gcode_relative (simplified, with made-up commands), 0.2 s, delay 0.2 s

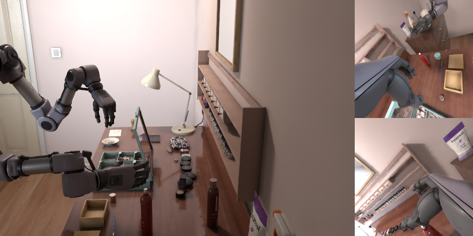R 705 -41 355, 0 99 -17, 100 0 0, 76, tips 15 2 125, 25 92 126, 5 92 125, -15 93 122, -37 92 108. L 458 269 380, 0 0 -100, -87 50 0, 54, tips 15 -12 124, 24 -81 125, 5 -81 125, -11 -40 66, -27 -38 59. Base. Camera 1096 -1046 882, -22 92 -32, 97 23 0

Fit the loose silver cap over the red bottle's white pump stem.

T1 G91 G1 X-0.1 Y0.1 Z-17.1 A0.0 B0.0 C0.0 S75.4
T2 G91 G1 X0.0 Y0.1 Z-17.2 A0.0 B0.0 C0.0 S54.0
